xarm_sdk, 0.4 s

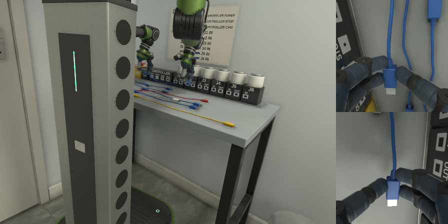R 433 -98 892, 29 5 -96, 96 -8 29, 9, tips 0 -13 144, 12 12 146, -12 14 146. L 491 206 893, 32 2 -95, -89 36 -29, 8, tips 0 11 144, 12 -12 146, -12 -15 147. Base. Camera -560 -492 1062, 85 42 -32, 47 -88 8
right.set_servo_cartesian([433.4, -98.0, 891.8, 163.4, -4.0, 86.5])
right.set_gripper_position(58)
right.move_thumb(0.0, -12.9, 144.5)
right.move_index(11.5, 12.2, 146.0)
right.move_middle(-11.5, 13.6, 146.5)
left.set_servo_cartesian([490.5, 205.7, 892.5, -163.1, 7.4, -110.0])
left.set_gripper_position(54)
left.move_thumb(0.0, 11.5, 144.4)
left.move_index(11.5, -12.4, 146.4)
left.move_middle(-11.5, -14.7, 147.0)
base.move(0.0, 0.0, 0.0)

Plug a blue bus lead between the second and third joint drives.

right.set_servo_cartesian([411.7, -169.3, 915.8, 156.5, 2.9, 103.8])
right.set_gripper_position(0)
right.move_thumb(0.0, 0.5, 138.9)
right.move_index(11.5, 1.7, 142.3)
right.move_middle(-11.5, 1.6, 141.5)
left.set_servo_cartesian([471.5, 108.2, 916.5, -164.2, 10.4, -138.8])
left.set_gripper_position(0)
left.move_thumb(0.0, -3.7, 137.6)
left.move_index(11.5, -1.1, 142.1)
left.move_middle(-11.5, -0.3, 141.6)
base.move(0.2, 0.0, 0.0)
